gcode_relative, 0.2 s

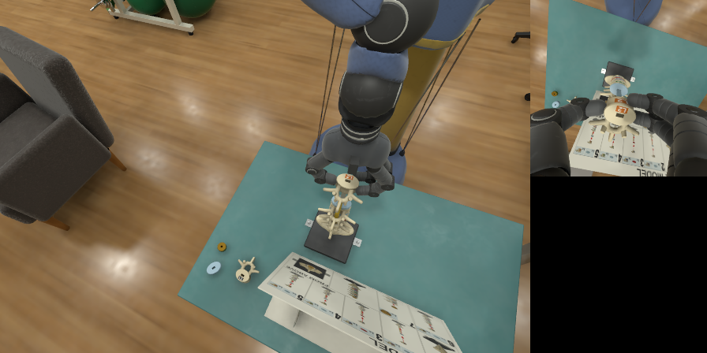R 636 141 318, 2 2 -100, -38 93 1, 32, tips 0 -29 159, 15 21 158, -15 30 161. Base. Camera 927 216 871, -34 -36 -87, -57 81 -11

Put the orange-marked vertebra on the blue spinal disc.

G91 G1 X0.1 Y0.0 Z-4.8 A0.0 B0.0 C0.0 S17.1
